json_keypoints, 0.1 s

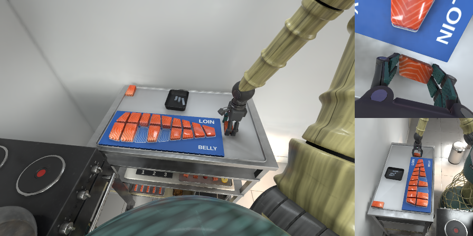R 483 -476 24, 0 0 -100, 89 -46 0, 75. Base. Head -23 46. Camera 125 -32 617, 64 -27 -72, -39 -92 0
{"arm": {"points": [482.6, -475.9, 144.1, 440.7, -453.8, 23.9, 525.4, -497.9, 24.2]}, "base": [0.0, 0.0, 0.000], "head": [-0.398, 0.806]}

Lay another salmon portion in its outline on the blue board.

{"arm": {"points": [482.3, -475.7, 144.6, 445.0, -456.1, 24.4, 520.9, -495.6, 24.8]}, "base": [0.1, 0.0, 0.000], "head": [-0.400, 0.806]}
